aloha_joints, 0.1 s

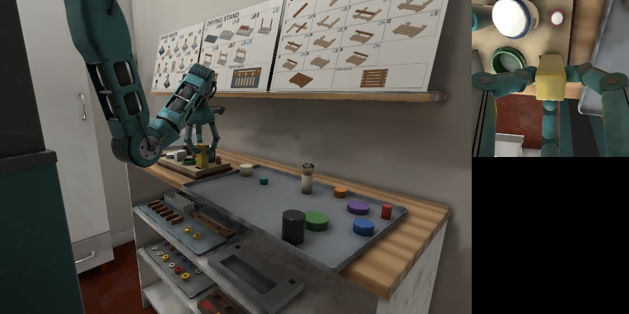R joints 2 4 128 34 -99 144, 417 55 89, 6 6 -100, -66 -75 -8, 24, tips 0 -23 151, 21 12 151, -12 7 147. Torso joints 714. Camera -217 -525 287, 79 55 -25, 57 -82 -1
[0.041, 0.079, 2.241, 0.585, -1.731, 2.519, 0.16, 0.000, -0.023, 0.151, 0.021, 0.012, 0.151, -0.012, 0.007, 0.147, 0.714]

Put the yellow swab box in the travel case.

[-0.015, 0.046, 2.266, 0.510, -1.688, 2.503, 0.06, 0.000, -0.002, 0.141, -0.005, -0.003, 0.136, 0.005, -0.003, 0.136, 0.714]
